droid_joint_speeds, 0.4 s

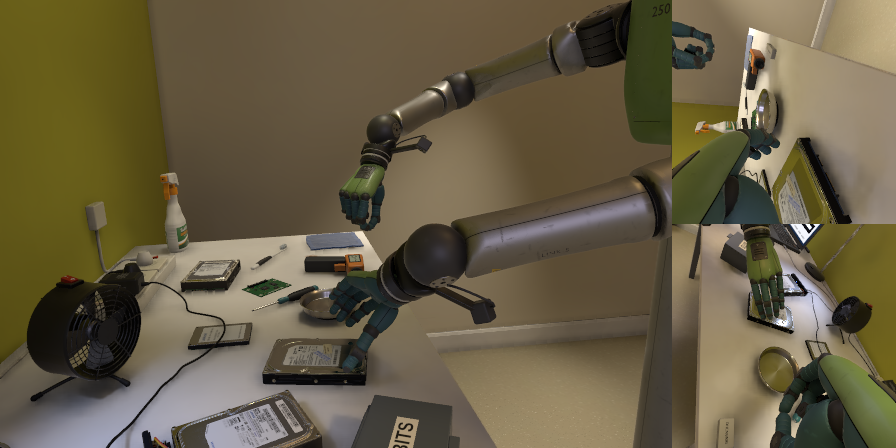R joints 63 58 -82 92 81 -40 -10, 573 -262 129, -1 0 -100, 75 66 -1, 0, tips 17 37 106, 19 52 108, 7 44 68, -10 41 61, -21 40 55. L joints 53 7 -52 36 93 -47 -123, 708 12 43, 59 -18 -79, 28 96 -1, 96, tips 15 21 118, 21 -114 119, 4 -115 121, -13 -115 117, -28 -113 96. Camera 878 607 373, -25 -94 -24, -96 27 -4

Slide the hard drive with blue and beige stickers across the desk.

[0.00, 0.00, 0.00, 0.00, 0.00, 0.00, 0.00, 1.00, 0.000, 0.000, 0.000, 0.000, 0.000, 0.000, 0.000, 0.000, 0.000, 0.000, 0.000, 0.000, 0.000, 0.000, 0.000, 0.03, -0.18, 0.12, -0.42, 0.10, 0.00, -0.36, 0.00, 0.000, 0.000, 0.000, 0.000, 0.000, 0.000, 0.000, 0.000, 0.000, 0.000, 0.000, 0.000, 0.000, 0.000, 0.000]
